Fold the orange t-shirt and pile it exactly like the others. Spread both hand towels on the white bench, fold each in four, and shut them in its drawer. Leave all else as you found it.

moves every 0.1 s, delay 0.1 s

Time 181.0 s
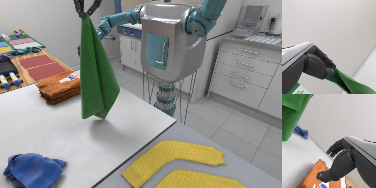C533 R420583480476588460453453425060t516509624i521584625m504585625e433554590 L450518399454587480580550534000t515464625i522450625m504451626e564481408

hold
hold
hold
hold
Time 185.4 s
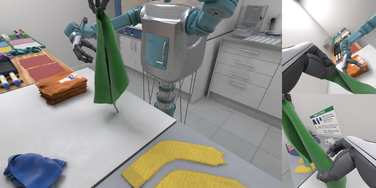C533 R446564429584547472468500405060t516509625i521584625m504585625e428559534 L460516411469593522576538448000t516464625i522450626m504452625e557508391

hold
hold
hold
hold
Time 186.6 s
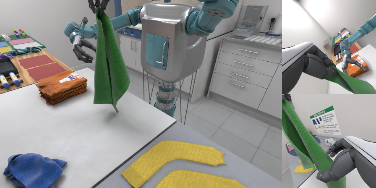C533 R446564429584547472468500405060t516509625i521584625m504585625e428559534 L460516411469593522576538448000t516464625i522450626m504452625e557508391

hold
hold
hold
hold
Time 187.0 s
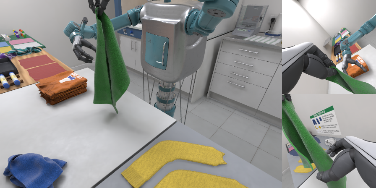C533 R446564429584547472468500405060t516509624i521584625m504585625e428559534 L460516411469593522576538448000t516464625i522450626m504452625e557508391

hold
hold
hold
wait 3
R504500504500504499500t500505500i500495500m500494500
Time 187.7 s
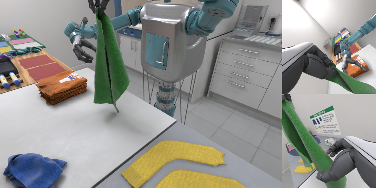C533 R446564429584547472468500405060t516509624i521584625m504585625e428559534 L460516411469593522576538448000t516464625i522450626m504452625e557508391

R508500508499507498500t500511500i500489500m500489500
R511501512498509498500t500512500i500488500m500488500
R512501512498511497500t500504500i500498500m500499500
R513501512499513496500i500498500m500499500
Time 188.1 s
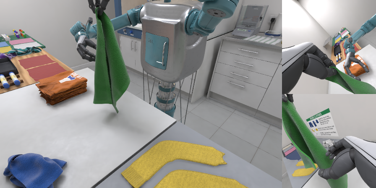C533 R449564432581545462458499409040t516519625i521574626m504574625e427561541 L460516411469593522576538448000t516464625i522450626m504452625e557508391

R514501511498514496500t499502500i500498500m500498500
R513501508498513496500t500504499i500495499m500496499
R513501503498512496500t500502500i500498500m500498500e499498511
R514503495t500503500i500498500m500499500e501503498
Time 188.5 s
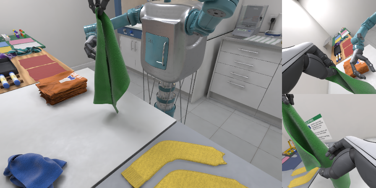C533 R454565435574539446441500419036t515521624i521571625m504573625e425559552 L460516411469593522576538448000t516464625i522450626m504452625e557508391

R516505489499503499500t500507499i500496500m500498500e504508488
R516507485t500501500i500501500m500499500e506513482
R516506484t500498500i500502500e506512481
R515506485
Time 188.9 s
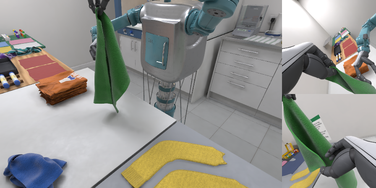C533 R461567430572537442438500422031t515525624i521570625m504571625e426562548 L460516411469593522576538448000t516464625i522450626m504452625e557507391

R513506487
R510505489
R509504491
R508503492
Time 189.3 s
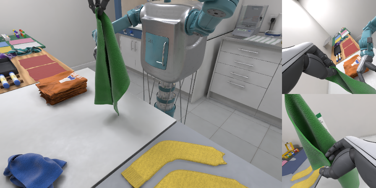C533 R466569425572537442437500422035t515522624i521572625m504572625e429566542 L460516411469593522576538448000t516464625i522450626m504452625e557508391

R507503493
R504502496
hold
hold
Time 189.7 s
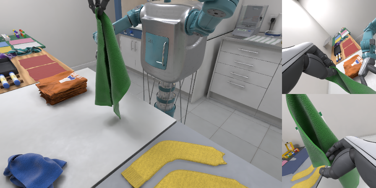C533 R468570422572537442437500422035t515522624i521572625m504572625e430568538 L460516410469593522576538448000t516464625i522450626m504452625e557508391

R500500500
hold
hold
hold
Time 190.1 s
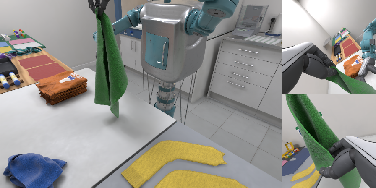C533 R468570422572537442437500422035t515522624i521572625m504572625e430569538 L460516411469593522576538448000t516464625i522450626m504452625e557508391

hold
hold
hold
hold
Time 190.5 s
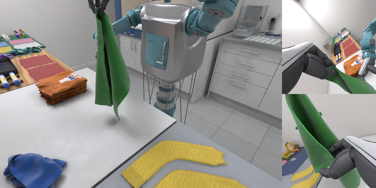C533 R468570422572537442437500422035t515522624i521572625m504572625e430569538 L460516411469593522576538448000t516464625i522450626m504452625e557508391

hold
hold
hold
hold
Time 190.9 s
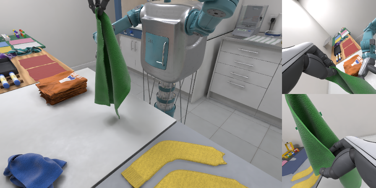C533 R468570422572537442437500422035t515522624i521572625m504572625e430569538 L460516411469593522576538448000t516464625i522450626m504452625e557508391

hold
hold
hold
hold
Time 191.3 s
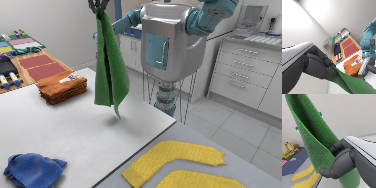C533 R468570422572537442437500422035t515522624i521572625m504572625e430569538 L460516411469593522576538448000t516464625i522450626m504452625e557508391

hold
hold
hold
hold
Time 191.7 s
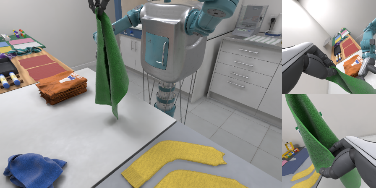C533 R468570422572537442437500422035t515522624i521572625m504572625e430569538 L460516411469593522576538448000t516464625i522450626m504452625e557508391

hold
R499500499t500501500i500498500m500499500
Rt500505500i500495500m500495500
R499500499
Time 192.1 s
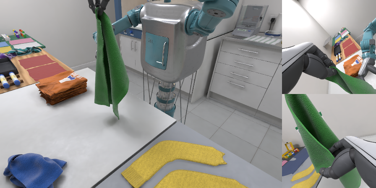C533 R468570422572537442437500422034t515522624i521571625m504571625e430568538 L460516411469593522576538448000t516464625i522450626m504452625e557508391

R499500499t500504500i500495500m500495500
R499500498t500504500i500495500m500495500
R499499498i500495500m500495500
R499499499t500504500i500495500m500495500
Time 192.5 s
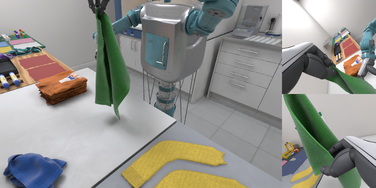C533 R468570422572537442437500422022t515528624i521565625m504564625e430568538 L460516411469593522576538448000t516464625i522450626m504452625e557508391

R499500499t500504500i500495500m500495500
R498500499t500504500i500495500m500495500
R498500498t500504500i500495500m500495500
Rt500504500i500494500m500495500
